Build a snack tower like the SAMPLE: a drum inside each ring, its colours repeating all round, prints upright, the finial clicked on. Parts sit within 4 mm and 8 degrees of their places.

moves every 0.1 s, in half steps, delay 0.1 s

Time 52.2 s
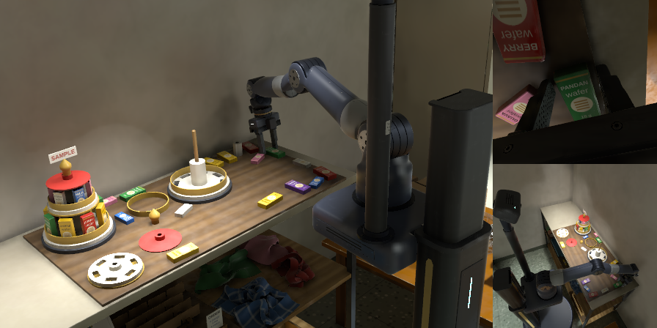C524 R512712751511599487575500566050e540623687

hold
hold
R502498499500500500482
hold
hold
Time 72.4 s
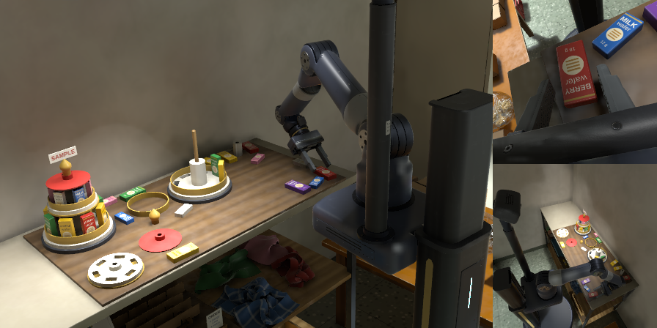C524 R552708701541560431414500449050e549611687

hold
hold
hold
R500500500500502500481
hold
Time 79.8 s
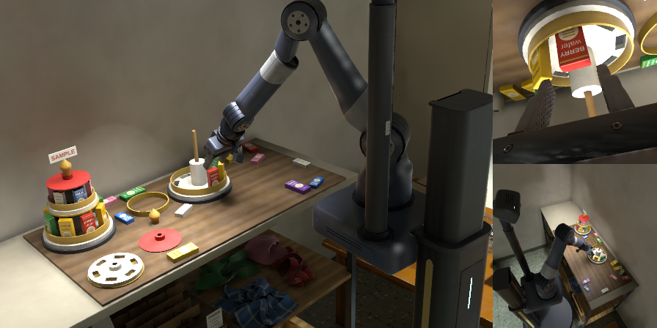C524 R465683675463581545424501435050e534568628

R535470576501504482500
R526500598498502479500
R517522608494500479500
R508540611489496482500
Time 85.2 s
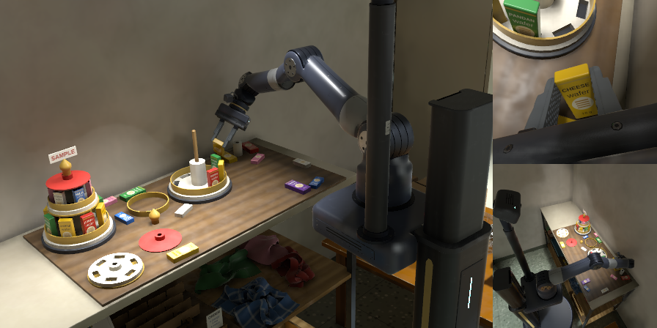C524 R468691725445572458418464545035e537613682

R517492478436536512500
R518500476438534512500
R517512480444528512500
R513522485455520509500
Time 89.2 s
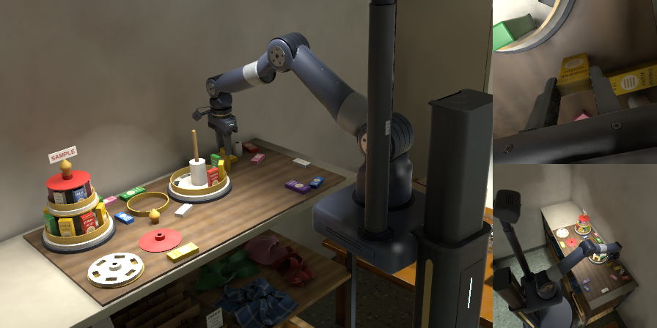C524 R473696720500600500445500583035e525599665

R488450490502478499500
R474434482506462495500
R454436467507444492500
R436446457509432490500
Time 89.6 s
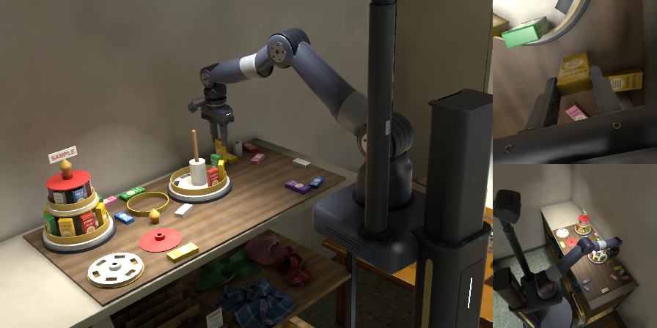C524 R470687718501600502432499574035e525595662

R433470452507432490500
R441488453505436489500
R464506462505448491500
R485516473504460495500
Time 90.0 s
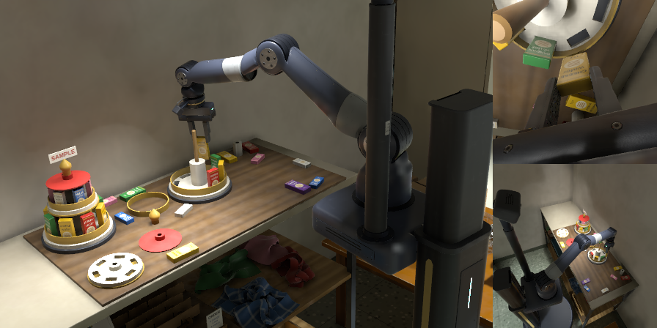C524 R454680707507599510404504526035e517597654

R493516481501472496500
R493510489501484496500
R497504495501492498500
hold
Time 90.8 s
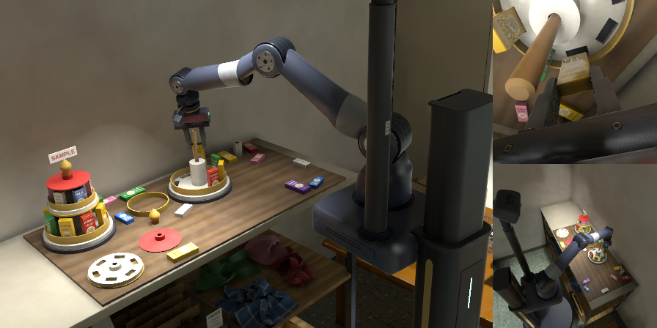C524 R452683704508599513401507508035e514598651

R502530507
R504524507500500500500
R503518503
R502512501
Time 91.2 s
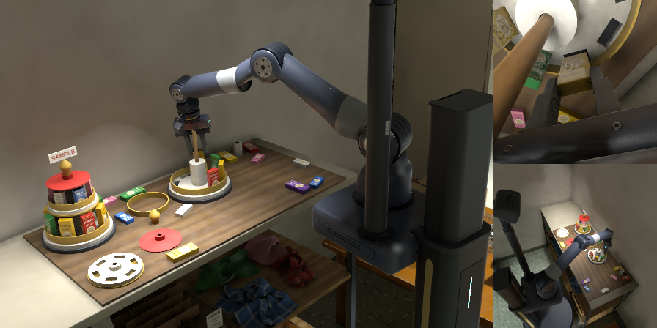C524 R452690705510599513401509508035e513602653

R497504495
R494502492
R497500495495500503500
R502504501491500508500
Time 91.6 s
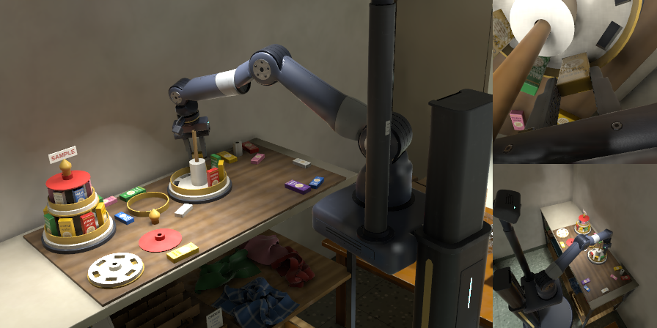C524 R451691705510599513401509509035e512604653

R506506506486500510500
R507506511484500512500
R507506511486500510500
R508504509489500507500
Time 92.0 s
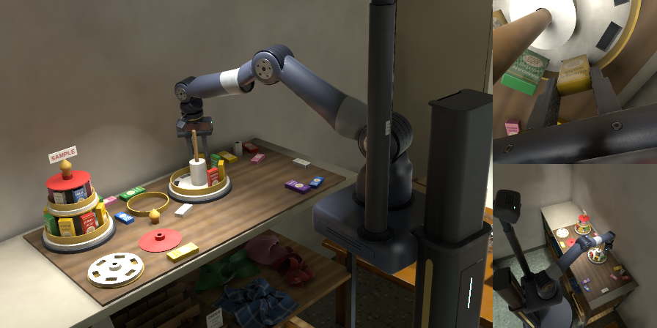C524 R452693706504600503400503508035e514604656

hold
hold
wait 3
R504498501
hold
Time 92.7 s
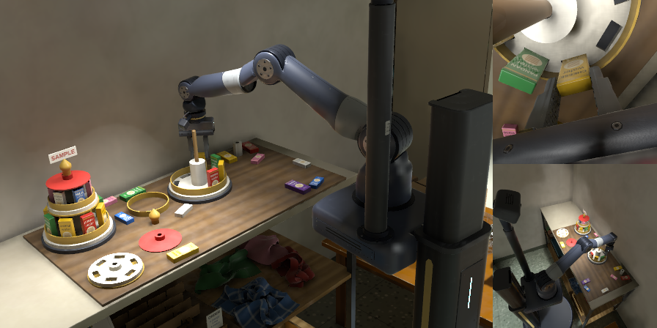C524 R453693707502600499400502508035e515605658

hold
R504498501500500500515
hold
hold
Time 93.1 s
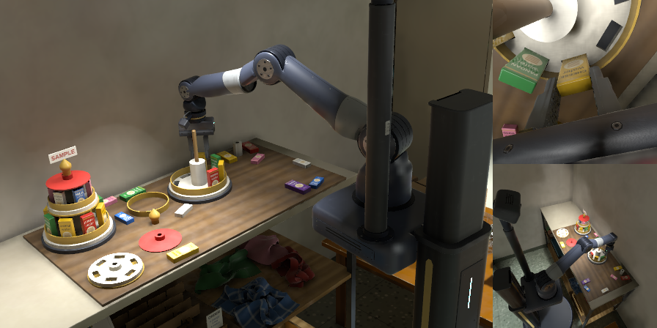C524 R453693707501600499400501508040e515605658

hold
hold
hold
R502492499
R504484499
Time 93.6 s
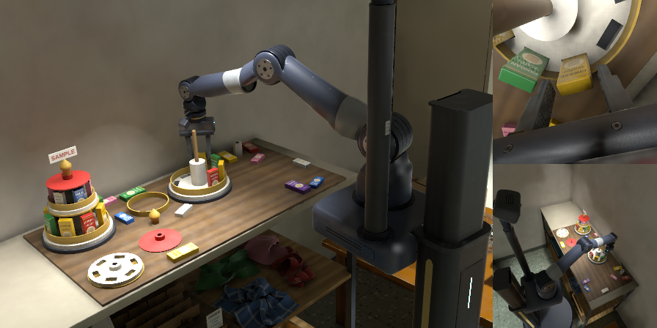C524 R453693707502600499400502508050e515605658

R508468507502498501500
R517450520506496502500
R536438540509490505500
R557438559513484506500
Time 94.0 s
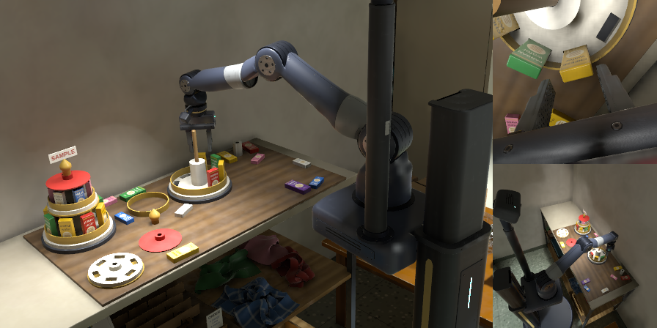C524 R454687709501600501400501506050e517601658

R576448572517482507500
R588460575519480508500
R599470579519478506500
R601482575520480504500
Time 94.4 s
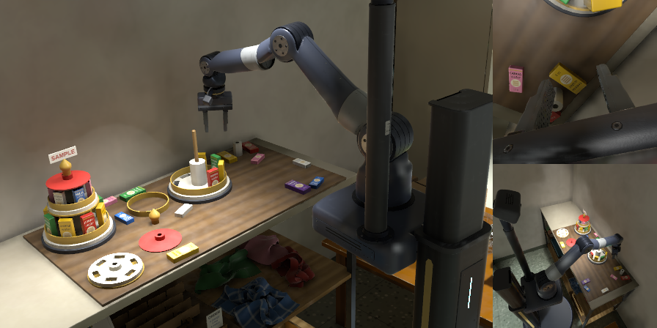C524 R467677722496599511400496495050e529589660

R601500573520480504500
R594520569520480504500
R580548566522480505500
R555576561522480503500
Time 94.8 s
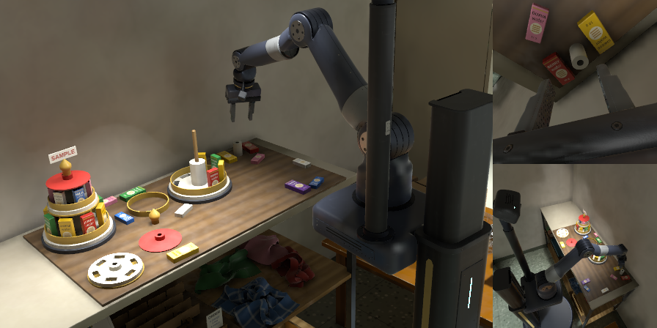C524 R491676740488596525403494476050e542582663

R527594554520480502500
R504600549520482502500
R492586541518486501500
R487562528515490500500
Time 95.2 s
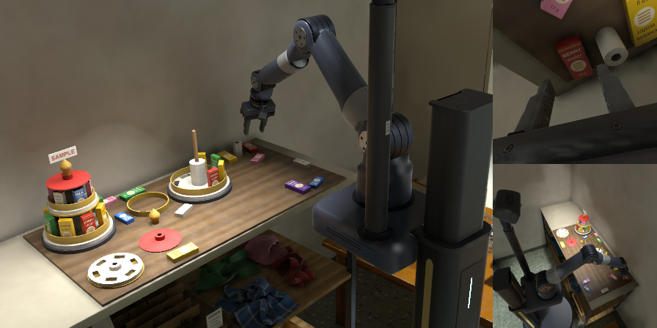C524 R498695753482591537408497461050e543591672

R491534514508494500500
hold
hold
hold
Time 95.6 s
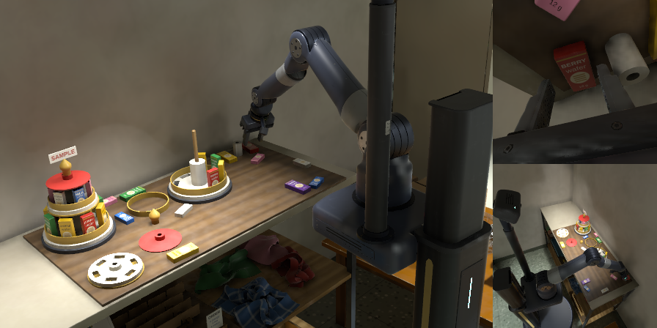C524 R497704757479588542410500456050e541598676

hold
hold
R499500498
hold
R499498498
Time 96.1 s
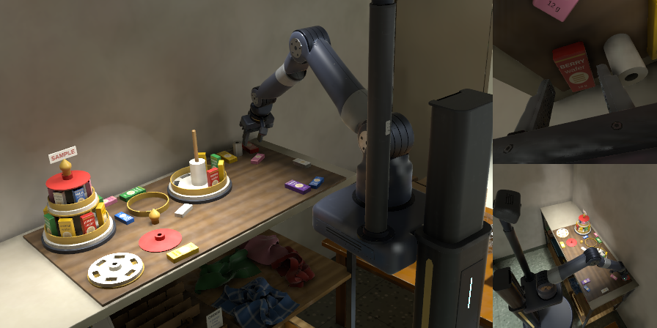C524 R496704757479588542410500456050e541598676

hold
hold
R502508499
R502518499
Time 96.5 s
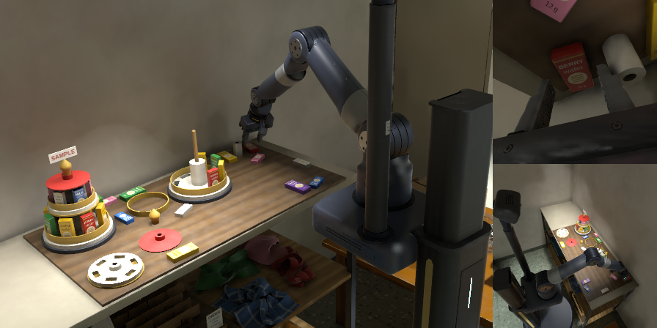C524 R496704757479588542410500456050e541598676

R503524497
R503524497
R502522499
R502514501
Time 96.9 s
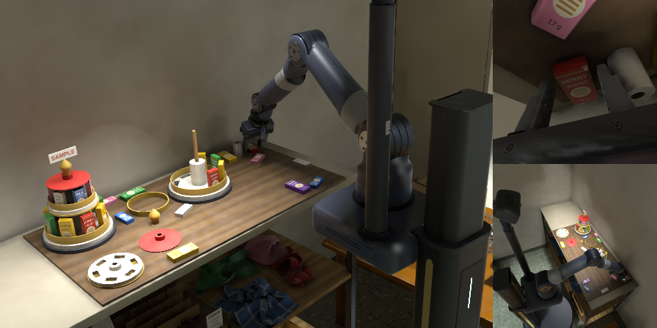C524 R496710757479588542410500456050e540600677

R502506499
hold
hold
R501498498
R501498498500500500481
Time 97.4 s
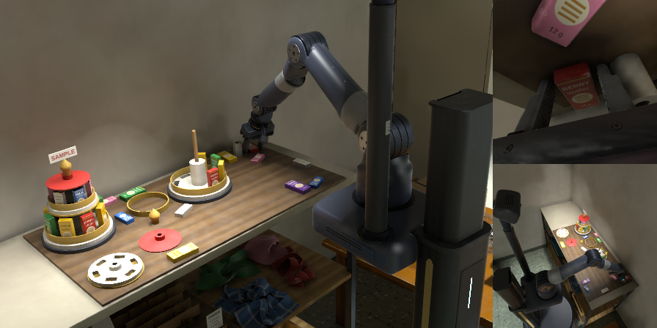C524 R496711757479588542410500456050e540602678

hold
hold
hold
hold
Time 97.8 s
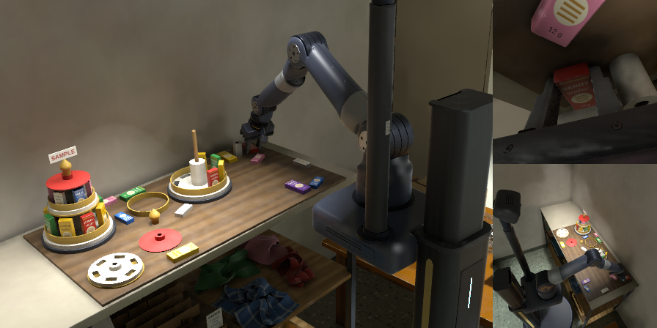C524 R496711757479588542410500456035e539602678

hold
R502496499500500500495
R502486499
R502472499497504503500
R502452499487516509500
R502434499475528513500
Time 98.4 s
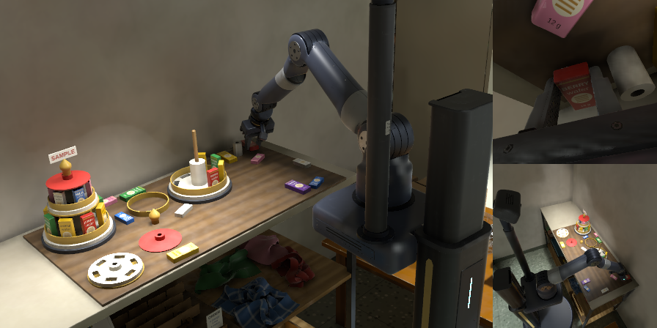C524 R496707756479589540409497459035e540600677

R503428497463540518500
R500426492454548521500
R492432479449550524500
R480440464448548526500
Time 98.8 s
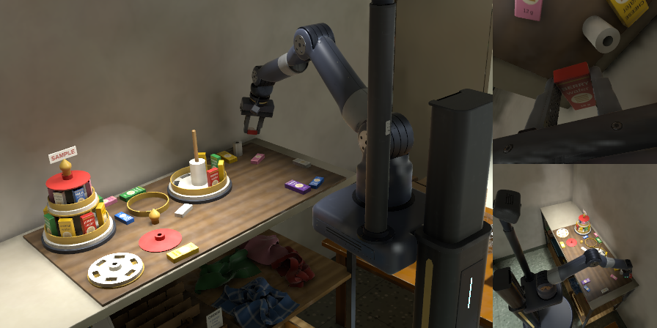C524 R497694756477594524403479488035e544596676

R468452455446546525500
R458464445444544525500
R449480440442540524500
R446490437440538524500
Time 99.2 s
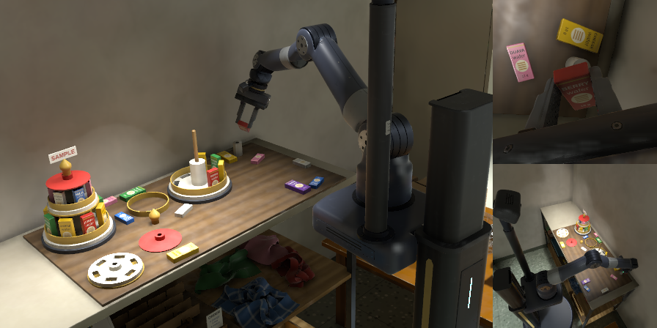C524 R488683745461592493414466538035e546597678

R442500436436536524500
R443508439435532526500
R445524441434526526500
R451536447436522524500
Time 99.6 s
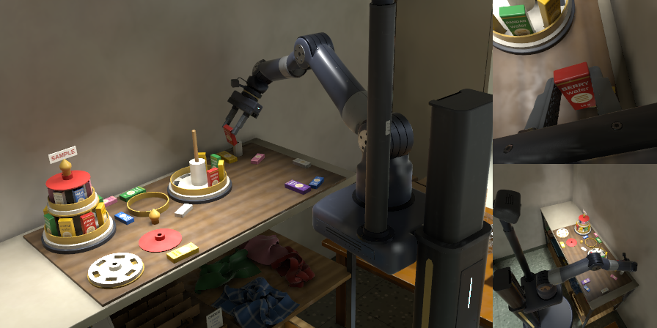C524 R477683733443576469432477569035e544604681

R462550459445516521500
R479556475461510517500
R491548489478506510500
R499532496
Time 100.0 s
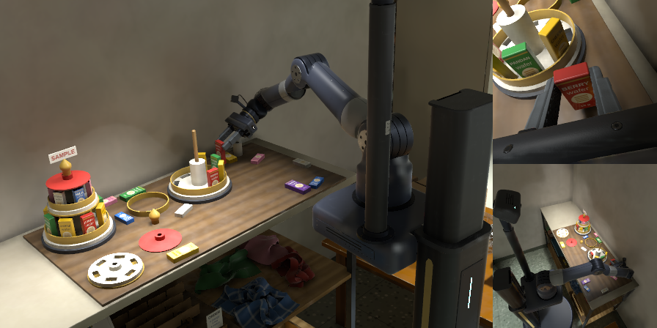C524 R468694724428548451443499582035e542620687

R501518498
R501510498
R501502498500500500500
hold
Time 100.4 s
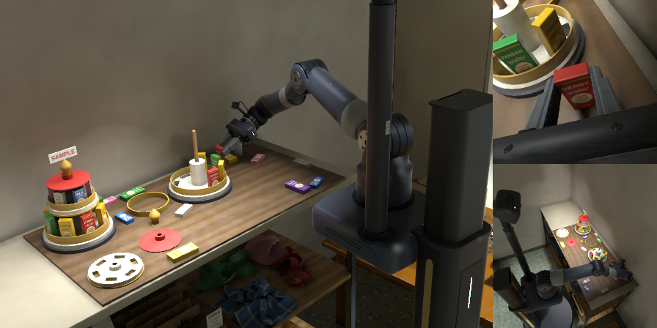C524 R468698724427547451444500583035e542625688

hold
R502498499499500502511
hold
hold
hold
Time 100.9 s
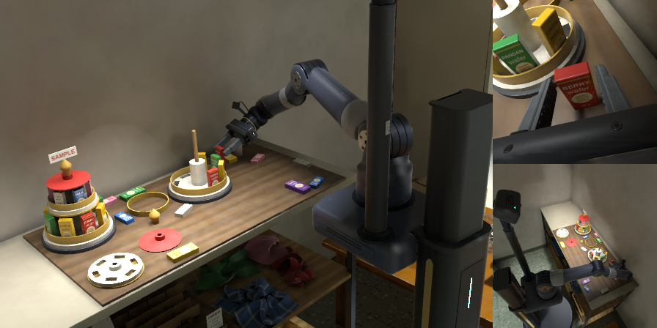C524 R468698724427546450444500583046e542625688

R500498500504500493500
R500498500514500481500
R501498496523500465500
R501498496532500451500
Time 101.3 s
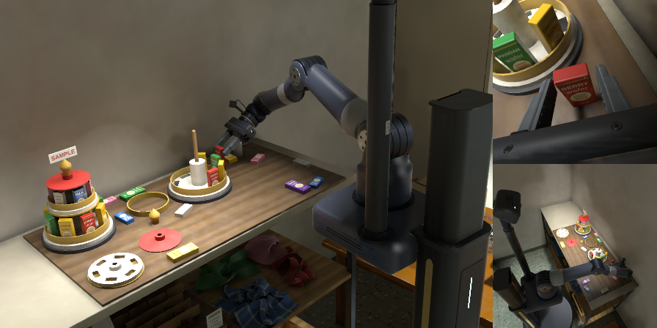C524 R468698725430553453444500583046e541622687

R501496498538500443500
R502496499541500441500
R502496499541500441500
R502496499540500439500
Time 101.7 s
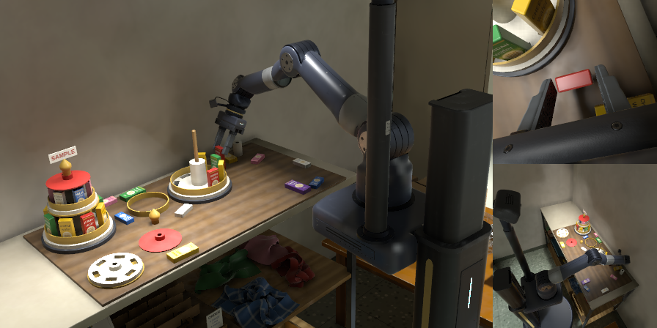C524 R468697724463590475444500583046e534608678

R502496499535500446500
R502496501529500459500
R502498499518502474500
R502498499
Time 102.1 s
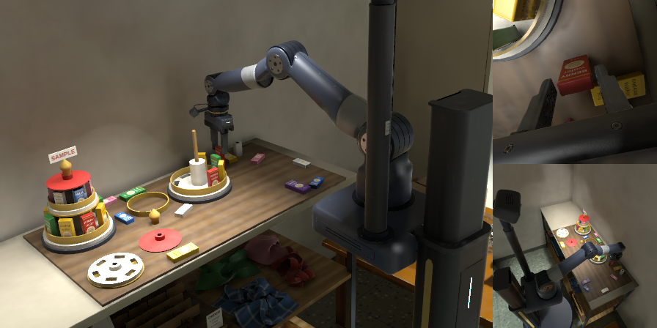C524 R468697724495600496444500583046e524605669

hold
hold
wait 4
R504498499
hold
